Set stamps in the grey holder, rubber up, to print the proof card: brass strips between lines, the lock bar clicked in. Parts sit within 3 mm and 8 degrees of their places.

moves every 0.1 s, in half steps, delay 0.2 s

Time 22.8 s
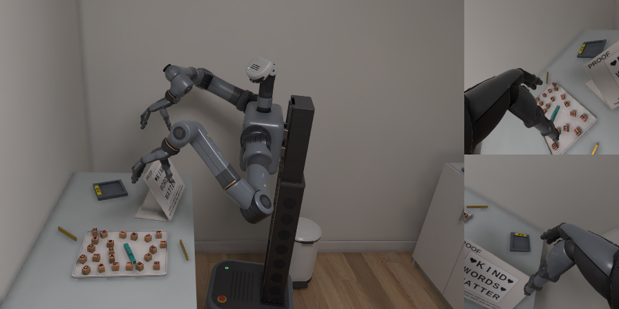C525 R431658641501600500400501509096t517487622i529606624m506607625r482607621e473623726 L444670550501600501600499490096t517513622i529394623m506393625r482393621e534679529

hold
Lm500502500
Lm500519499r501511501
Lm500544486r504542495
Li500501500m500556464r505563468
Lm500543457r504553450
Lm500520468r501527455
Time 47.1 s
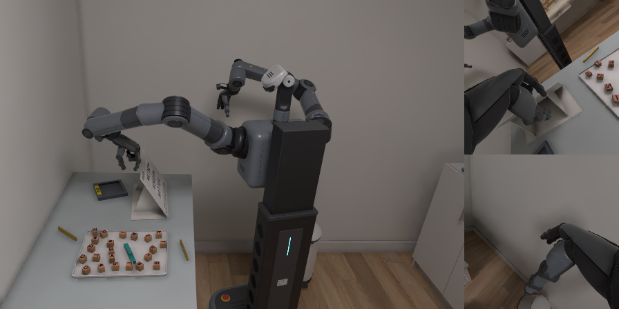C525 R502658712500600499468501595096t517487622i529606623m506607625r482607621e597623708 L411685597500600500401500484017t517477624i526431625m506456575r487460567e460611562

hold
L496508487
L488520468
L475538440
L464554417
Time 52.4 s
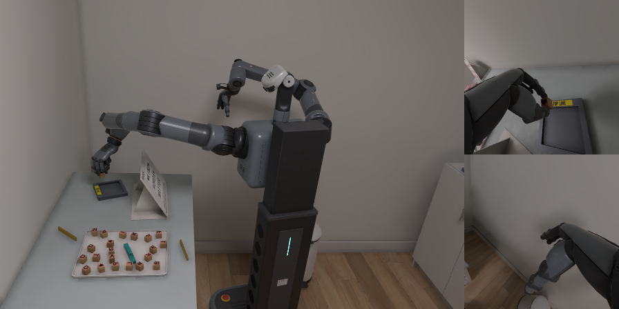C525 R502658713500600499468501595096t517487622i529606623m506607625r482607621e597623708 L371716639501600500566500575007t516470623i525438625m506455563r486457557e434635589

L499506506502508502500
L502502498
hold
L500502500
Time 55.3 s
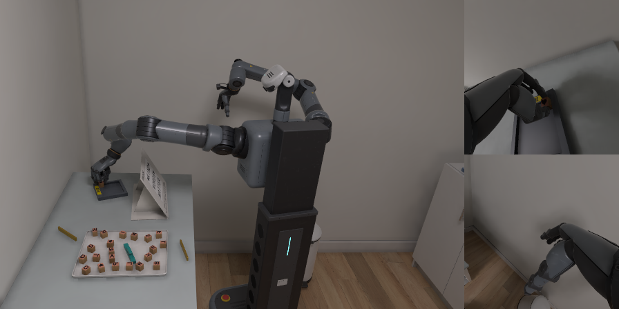C525 R502658712500600499468501595096t517487622i529606623m506607625r482607621e597623708 L367733644501600500577499563007t516470623i525438625m506455563r486457557e431642595

L500498500t500502500i500499500
Lt500502500i500498500
L500498500t500503500i500497500
L500490500t500504500i500495500m500501504r500501504
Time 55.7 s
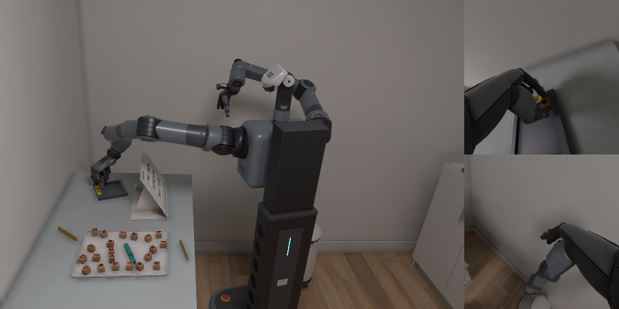C525 R502658712500600499468501595096t517487622i529606623m506607625r482607621e597623708 L366733644501600500577499563011t516473623i525436625m506455563r486457557e431642595

L500476498t501503500m500501507r500501505
L503458494498496500500m500502508r500501505
L504444484498488500500m500500506r500501505
L507450457500466500500m500500505r500501504
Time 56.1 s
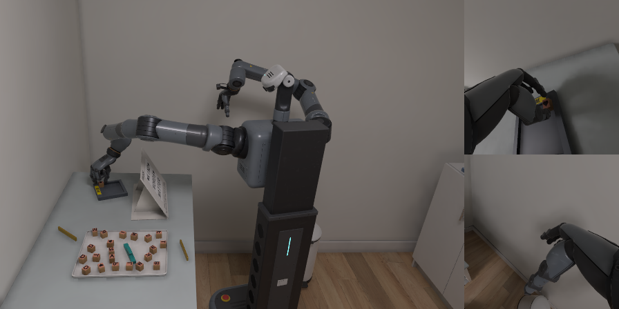C525 R502658712500600499468501595096t517487622i529606623m506607625r482607621e597623708 L366729644501600500577499563016t516476623i525432625m506456568r487458561e432640594

L513468425500440500500m500499503r500501504
L518484400500416500500
L521496382500402500500
L524500374500396500500
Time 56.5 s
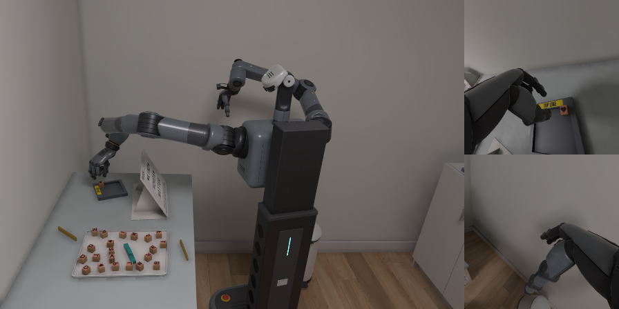C525 R502658712500600499468501595096t517487622i529606623m506607625r482607621e597623708 L369720632500600500553500585016t517476623i525431625m506456574r487459566e433636590

L524500372498396498500
L524500374498396498500
L524500374500396500500
L533500377500398500500
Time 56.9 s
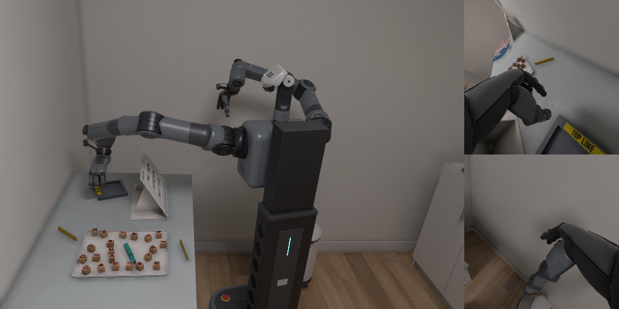C525 R502658712500600499468501595096t517487622i529606623m506607625r482607621e597623708 L373720606500600500480500598016t517476623i525431625m506456575r487459566e434634586

L545498381500400500500
L568498390500406500500
L587498396500408500500
L599498399500410498500e538444468
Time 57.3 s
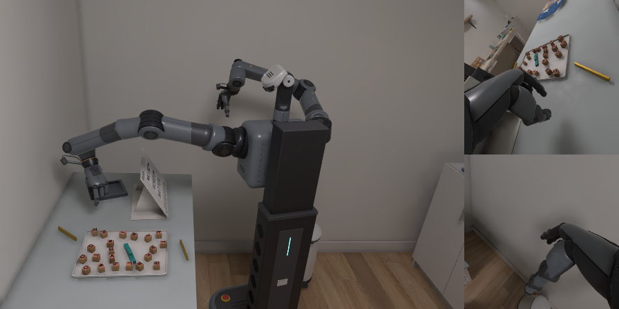C525 R502658712500600499468501595096t517487622i529606623m506607625r482607621e597623708 L381720581500600500419500559016t517476623i525431625m506456575r487459566e438630580

L603498402500412498500e540448471
L607500402500412500500
L607500400500412500500
L607498402502412500500
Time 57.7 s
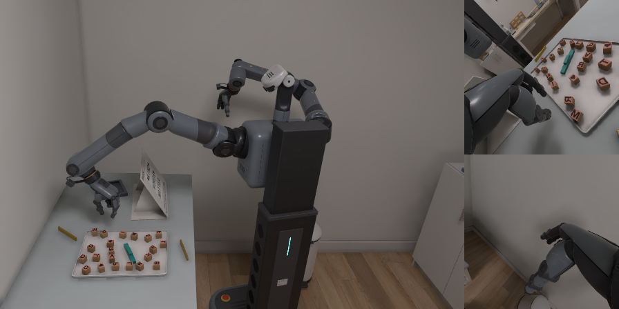C525 R502658712500600499468501595096t517487622i529606623m506607625r482607621e597623708 L402720560500600500400500497016t517476623i525431625m506456575r487459566e446618574

L604500406502414500500e506488503
L600510410500418500500e482514516
L591518415500422500500e466542516
L566522438500442500500e467550506
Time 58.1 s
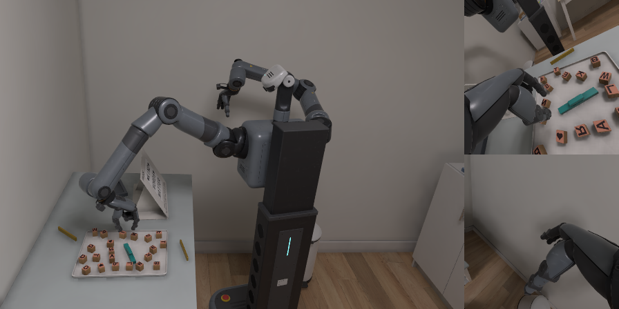C525 R502658712500600499468501595096t517487622i529606623m506607625r482607621e597623708 L425720539500600500422500437016t517476623i525431625m506456575r487459566e447616574

L541520459498462500500e476544499
L521514480498482500500
hold
hold
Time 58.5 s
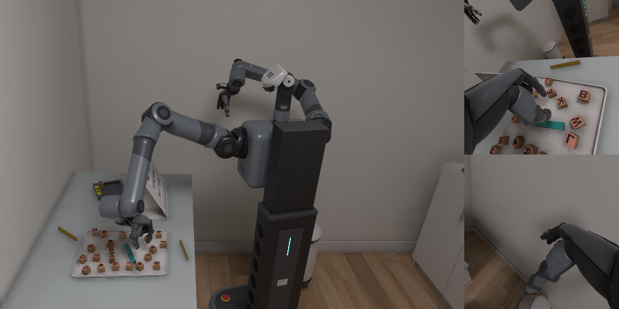C525 R502658712500600499468501595096t517487622i529606623m506607625r482607621e597623708 L438724527501600500452500412016t517476623i525431625m506456575r487459566e442625575

hold
L500500500
hold
L502504498
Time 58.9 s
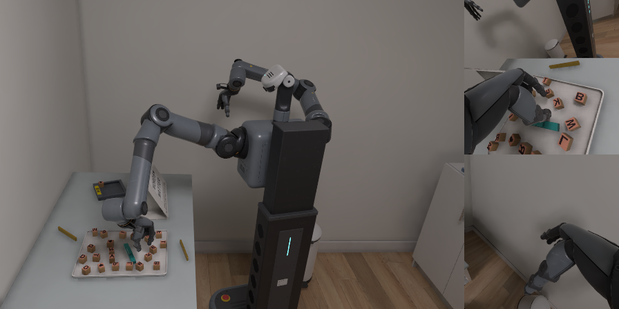C525 R502658712500600499468501595096t517487622i529606623m506607625r482607621e597623708 L438724527500600499452500412016t517476623i525431625m506456575r487459566e442625575

L508508499
L512516498
L517524496
L517528496
L510528497502502500500
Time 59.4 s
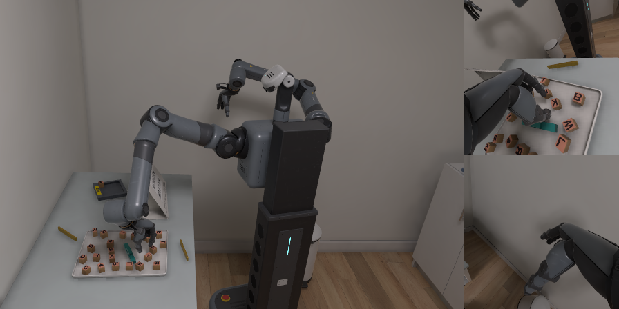C525 R502658712500600499468501595096t517487622i529606623m506607625r482607621e597623708 L440727526500600499452500412016t517476623i525431625m506456575r487459566e441627574

L504524499t500495500i499507499
L502518498
L500508500
L500502500t500496500i500504500
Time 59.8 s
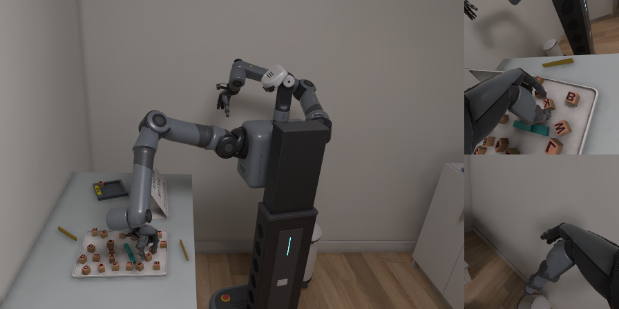C525 R502658712500600499468501595096t517487622i529606623m506607625r482607621e597623708 L442733526500600501451501413011t517473623i525436625m506456575r487459566e440631573

Lt500499500i500501500
Lt501495499i500505499m500500499r500500499
Lt501492498i499509497m500500497r500500497
Lt501491498
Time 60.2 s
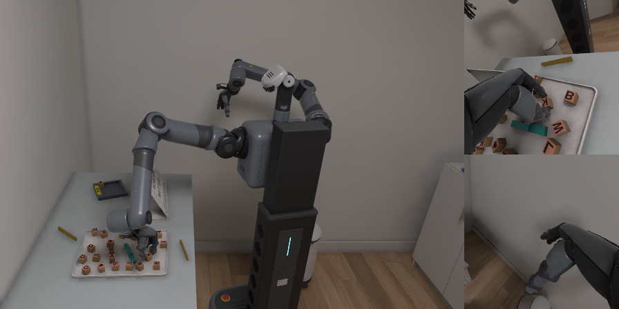C525 R502658712500600499468501595096t517487622i529606623m506607625r482607621e597623708 L442733526500600500452500413009t517472624i525437625m506456574r487459566e439632573

Lt501490498i499511497m500500497r500500497
L500494500i499510497m500500497r500500497
L500482500m500500497
L500464502t502490497m500500497r500500497
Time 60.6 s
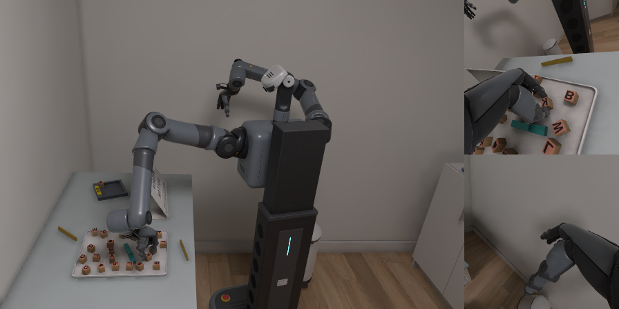C525 R502658712500600499468501595096t517487622i529606623m506607625r482607621e597623708 L442733526500600500451500413007t516471623i525439625m506456571r487459563e440631573

L498444504500502500500
L482440516500516500500m500500497r500500497e511452524
L459452537500534500500e510452533
L434472560500554500500
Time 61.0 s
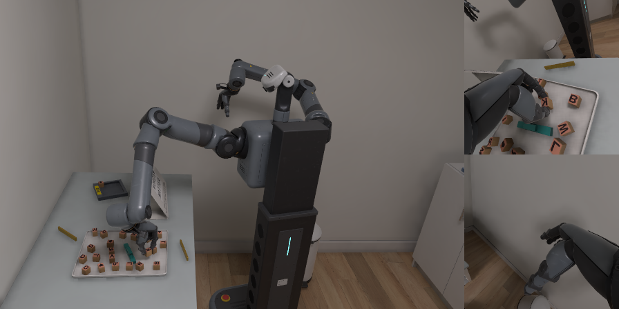C525 R502658712500600499468501595096t517487622i529606623m506607625r482607621e597623708 L440723527500600500447500415007t516471623i525439625m506456567r487459559e442623576

L410490579500572500500t503490498m500500497r500499498
L396498590500582500500
L394498590500584500500
L394498590500584500500m500499499r500498499
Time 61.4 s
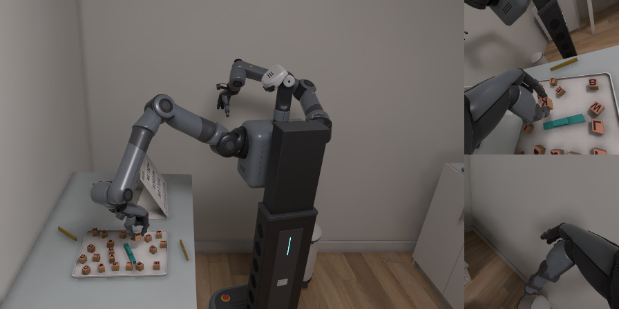C525 R502658712500600499468501595096t517487622i529606623m506607625r482607621e597623708 L425719540500600500418500443007t516471623i525439625m506456565r487459557e444615582

L396500590500584500500
L396502592498584500500
L394500592498586500500
L402500595500586500500
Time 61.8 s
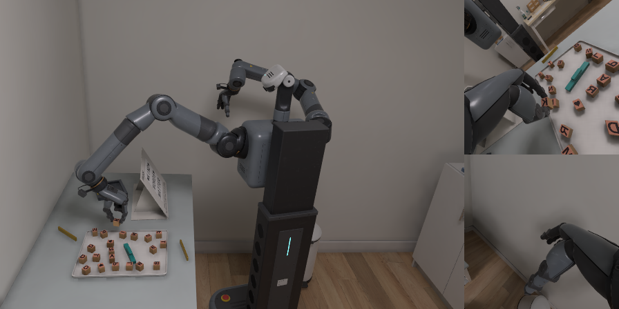C525 R502658712500600499468501595096t517487622i529606623m506607625r482607621e597623708 L403719560500600500400500503008t516471623i525439625m506455563r486457556e442618583

L413502598500588500500
L431502604500592500500
L452500611498596502500
L467500621498600502500
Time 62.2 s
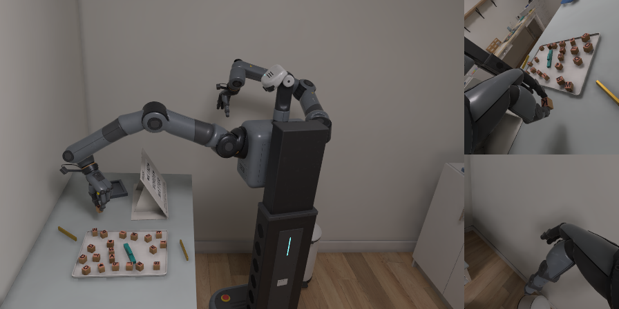C525 R502658712500600499468501595096t517487622i529606623m506607625r482607621e597623708 L381719584501600500428500570008t516471623i525439625m506455563r486457556e437629583

L475500624500602500500
L478500626500604500500
L478502626500604500500
L479508624500604500500
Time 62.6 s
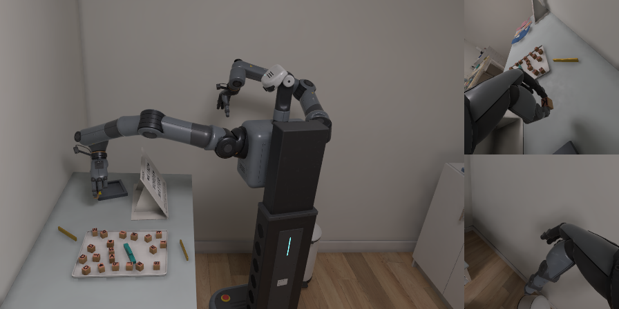C525 R502658713500600499468501595096t517487622i529606623m506607625r482607621e597623708 L375719606501600500486500599008t516471623i525439625m506455563r486457556e435634584

L481518619500600500500
L486524599500584500500
L491526571500560500500
L497522540500534500500
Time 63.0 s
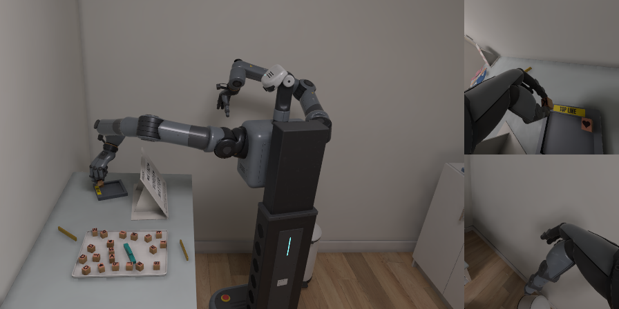C525 R502658712500600499468501595096t517487622i529606623m506607625r482607621e597623708 L370721631501600500555500583008t516471623i525439625m506455563r486457556e433640587

L502514516500516500500
hold
hold
hold
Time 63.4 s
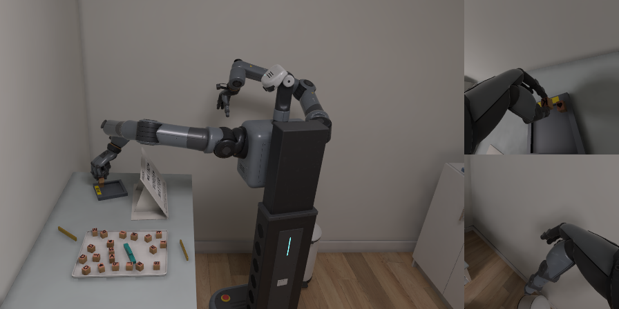C525 R502658712500600499468501595096t517487622i529606623m506607625r482607621e597623708 L369724639500600499572500569008t516471623i525439625m506455563r486457556e432642587

hold
L502500500
L502500500
L502500500
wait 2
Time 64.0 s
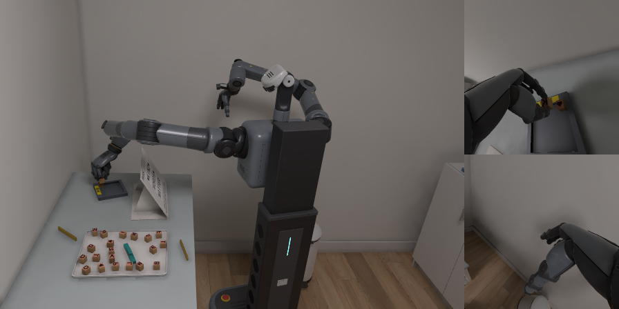C525 R502658712500600499468501595096t517487622i529606623m506607625r482607621e597623708 L369725639500600499572500569008t516471623i525439625m506455563r486457556e432642587

hold
L502508500502502502500
L502514498501504504500
L502520498500504502500
L500522500
L500526500
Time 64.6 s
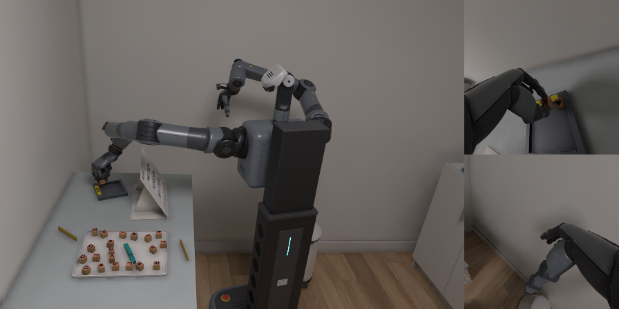C525 R502658712500600499468501595096t517487622i529606623m506607625r482607621e597623708 L369727639499600500574501567008t516471623i525439625m506455563r486457556e432642587

L500524500
L500518502
L498510504
L496504503
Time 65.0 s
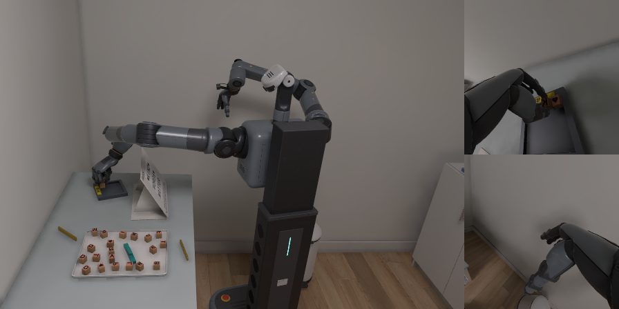C525 R502658712500600499468501595096t517487622i529606623m506607625r482607621e597623708 L369732639499600500574501567008t516471623i525439625m506455563r486457556e432646588

L495502505t504490497i499510496
L498502504
hold
L500502500
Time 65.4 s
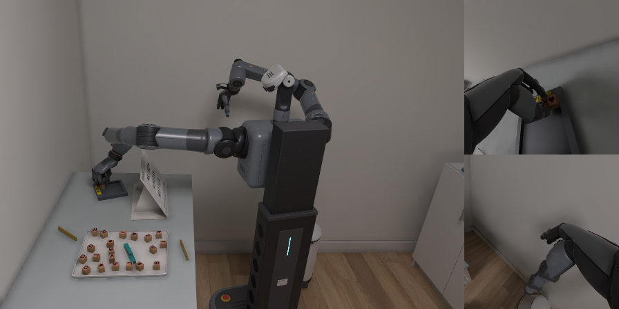C525 R502658712500600499468501595096t517487622i529606623m506607625r482607621e597623708 L369733640499600500574501567008t517471623i525439625m506455563r486457556e432648588

hold
hold
L500500500t502492499i499508498
L500498500t501497500i500503500
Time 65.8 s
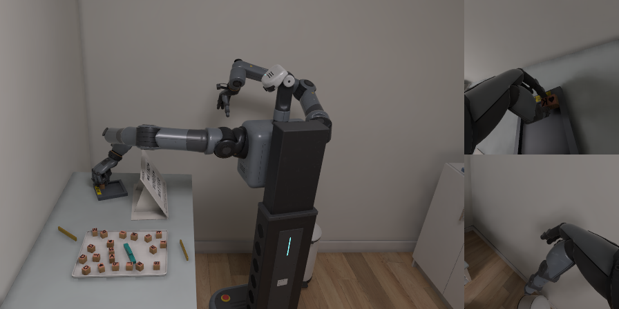C525 R502658712500600499468501595096t517487622i529606623m506607625r482607621e597623708 L369733640499600500574501567008t517471623i525439624m506455563r486457556e432648588

Lt500501500i500499500
Lt500501500
Lt500502499i500498499
L500498500t500502500i500498500
L500490500t500503500i500497500
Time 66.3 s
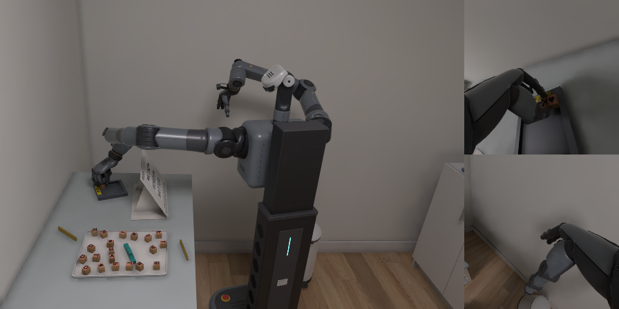C525 R502658712500600499468501595096t517487622i529606623m506607625r482607621e597623708 L369733640499600500574501567011t517473623i525437625m506455563r486457556e432648588

L500478500i500496500m500500502r500501502
L503458494500496500500i500496500m500501506r500502506
L508444485500488500500m500500506r500503506
L523448459502466500500m500500506r500502507
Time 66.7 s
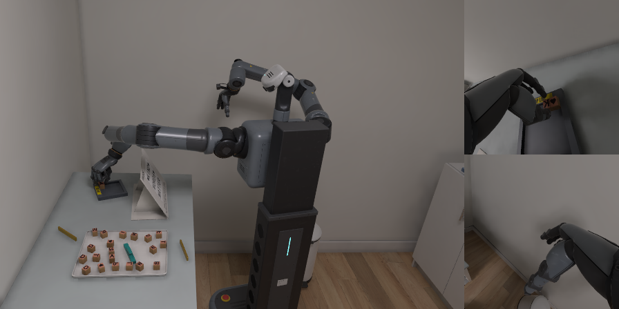C525 R502658712500600499468501595096t517487622i529606623m506607625r482607621e597623708 L369728640499600500573501568015t517476623i525433624m506455565r487458558e432644588

L541466429502442500500m500500506r500501505
L555484400500422500500i500499500r500500504
L563494383500406498500m500501504
L566498375500400496500m500500502
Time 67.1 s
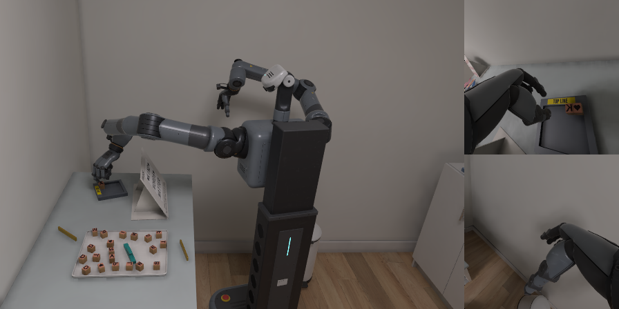C525 R502658712500600499468501595096t517487622i529606623m506607625r482607621e597623708 L376721626498600500542501591016t517476623i525431625m506456573r487460565e435632585

L568498375500398496500
L570498376500398498500
L568498373500398498500
L568498373502398498500
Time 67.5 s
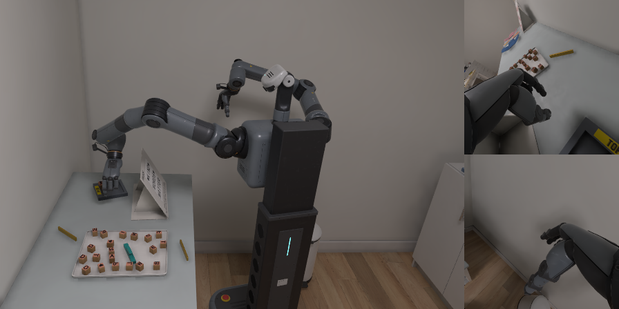C525 R502658712500600499468501595096t517487622i529606623m506607625r482607621e597623708 L391720599499600500470500595016t517476623i526431625m506456575r487460566e441619585

L568500373502398498500
L565508379500402498500
L560516389500408498500
L545522415500430498500
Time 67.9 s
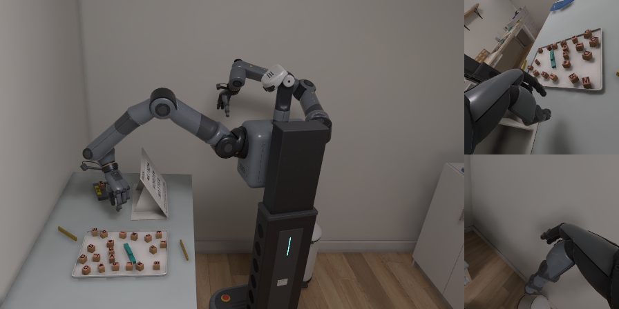C525 R502658712500600499468501595096t517487622i529606623m506607625r482607621e597623708 L405721573499600500413499550016t517476623i526431625m506456575r487460566e446612584

L529522445500456500500
L513514473500480500500
L505504493
hold
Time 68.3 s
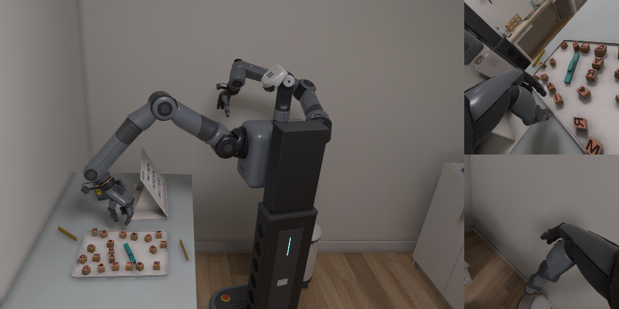C525 R502658712500600499468501595096t517487622i529606623m506607625r482607621e597623708 L411725560500600500401500515016t517476623i526431625m506456575r487460566e445614582

hold
L500500498500500500500
L500500498
L502502496
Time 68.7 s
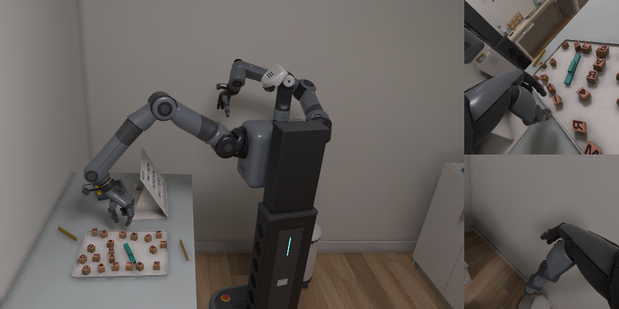C525 R502658712500600499468501595096t517487622i529606623m506607625r482607621e597623708 L411725560500600500401500515016t517476623i526431625m506456575r487460566e445614582

L505506493
L506514487500498500500
L509522479
L508528481500498500500
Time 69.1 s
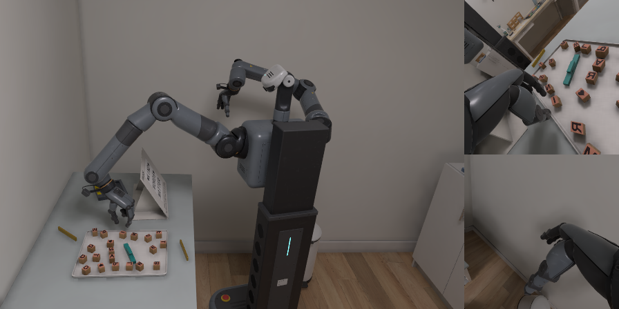C525 R502658713500600499468501595096t517487622i529606623m506607625r482607621e597623708 L412726559500600500401500514016t517476623i526431625m506456575r487460566e445615581

L503530488500498500500
L503526494t500496500i499504500
L502518498i499509500
L500510500t500496500i500504500
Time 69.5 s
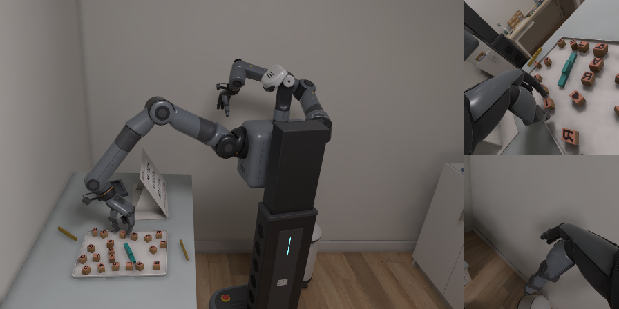C525 R502658712500600499468501595096t517487622i529606623m506607625r482607621e597623708 L413733556500600500401500513014t517475623i525432625m506456575r487460566e443619580

Lt500496500i500504500
Lt500501500i500499500
Lt501498499i500504499m500500499
Lt501494499i499508498m500500497r500500498
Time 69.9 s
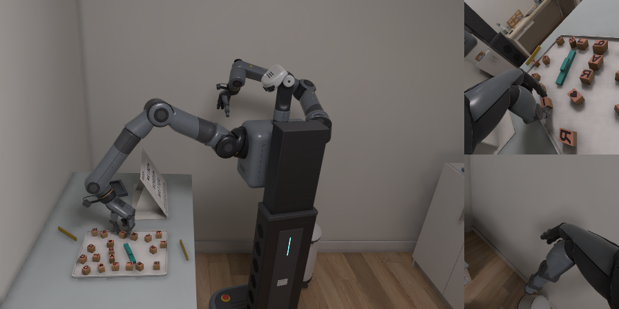C525 R502658712500600499468501595096t517487622i529606623m506607625r482607621e597623708 L413734556500600500401500513010t517473623i525436625m506456575r487460566e442619580

Lt501491498i499510497r500500497
Lm500500497
Lt501490497i499509497m500500497r500500497
Lm500500497r500500497
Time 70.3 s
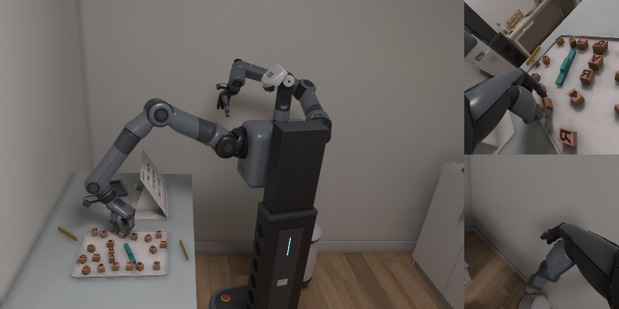C525 R502658712500600499468501595096t517487622i529606623m506607625r482607621e597623708 L413734556500600500401500513008t516472623i525439624m506456572r487460564e442619580

L500498500t502491498m500500497
Lm500500497r500500497
L500498500
Lm500500497r500499497
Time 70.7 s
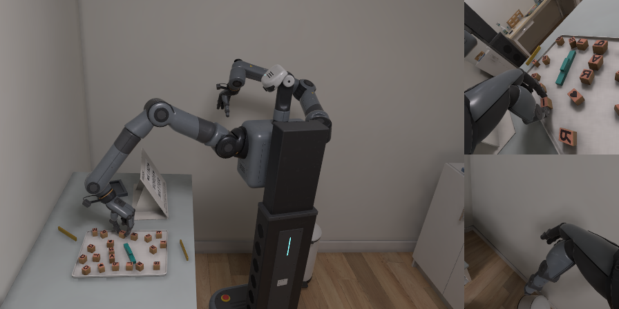C525 R502658712500600499468501595096t517487622i529606623m506607625r482607621e597623708 L413733556500600500401500513008t516471623i525439624m506456568r487460561e442619580

hold
L500498500
L500488500m500499498r500499499
L500474500
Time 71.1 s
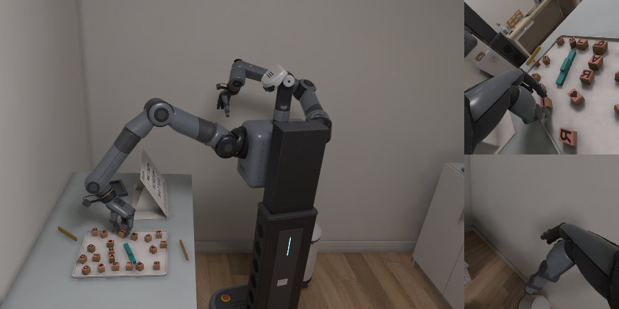C525 R502658712500600499468501595096t517487622i529606623m506607625r482607621e597623708 L413733556500600500401500513008t516471623i525439624m506456565r487459558e442619580

L500454502500502500500
L497438510500508500500
L481444538500530500500
L466462566500554500500
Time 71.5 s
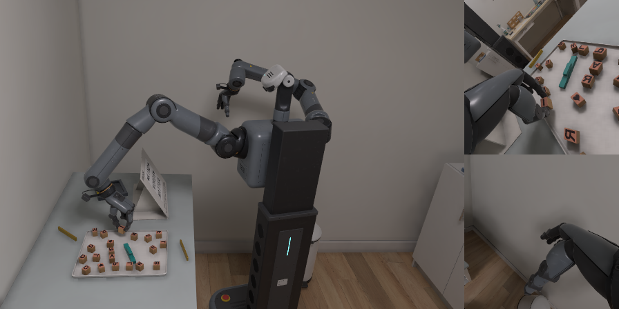C525 R502658712500600499468501595096t517487622i529606623m506607625r482607621e597623708 L412722557499600500402500518008t516471623i525439624m506455564r487458557e446613582

L448482596500578498500e503496506
L437496615498594498500
L432502623498600500500
L432502625500600502500
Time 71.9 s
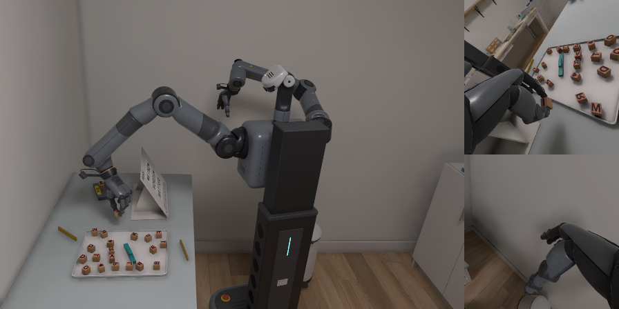C525 R502658712500600499468501595096t517487622i529606623m506607625r482607621e597623708 L403719575500600500423500564008t516471623i525439624m506455564r487458557e447611584

L434500625500600500500
L434500625500600500500
L434502625500602502500
L434504625500600502500
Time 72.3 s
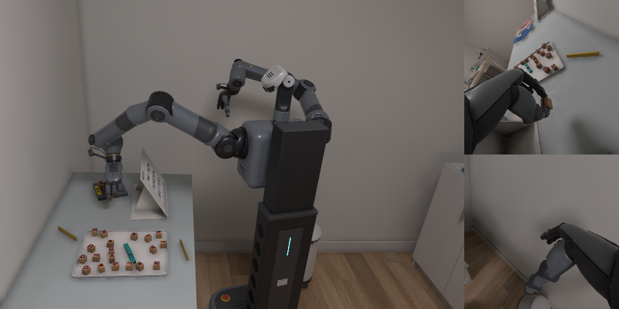C525 R502658712500600499468501595096t517487622i529606623m506607625r482607621e597623708 L388719602501600500488500599008t516471623i525439624m506455564r487458557e441618585

L437510621500598502500
L442520612500592500500
L457526585502570500500
L473526555502544502500
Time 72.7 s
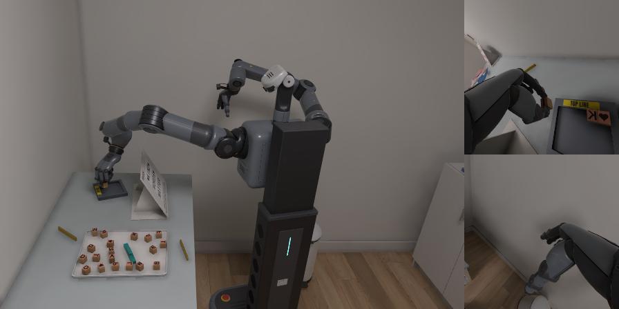C525 R502658712500600499468501595096t517487622i529606623m506607625r482607621e597623708 L374722630501600499561500579008t516471623i525439624m506455564r487458557e436632585

L487516527502522502500
hold
L502502500
hold
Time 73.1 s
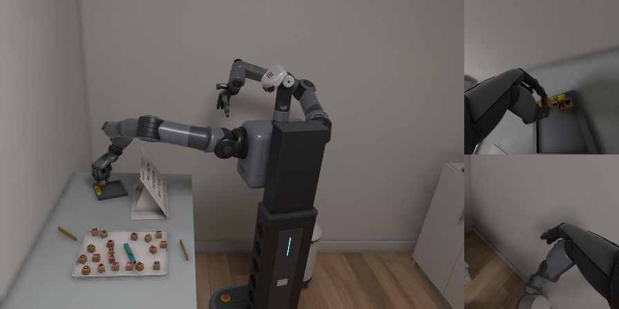C525 R502658712500600499468501595096t517487622i529606623m506607625r482607621e597623708 L371724635500600500572500569008t516471623i525439624m506455564r487458557e434638585

Lt503491498r500499499
L502508500500504500500
L504516500502506502500
L502522498
